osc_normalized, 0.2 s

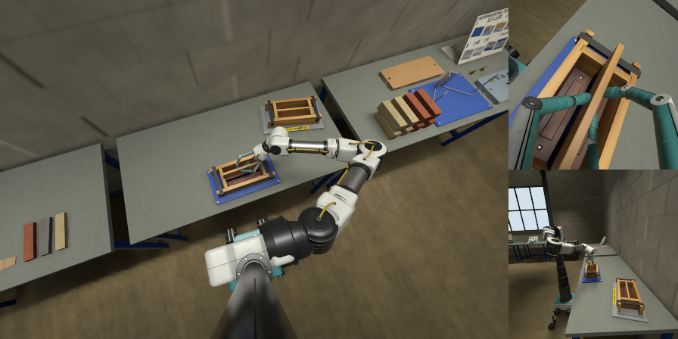R 430 -70 132, -5 66 -75, 99 10 2, 23, tips 0 -9 200, 20 9 199, -19 10 199. Base. Camera 29 -26 1154, 35 -10 -93, -28 -96 0

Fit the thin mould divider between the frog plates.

[0.007, 0.003, -0.033, 0.007, 0.022, -0.005, 0.91, 0.000, 0.000, 0.000, 0.000, 0.000, 0.000, 0.000, 0.000, 0.000, 0.000, 0.000, 0.000]
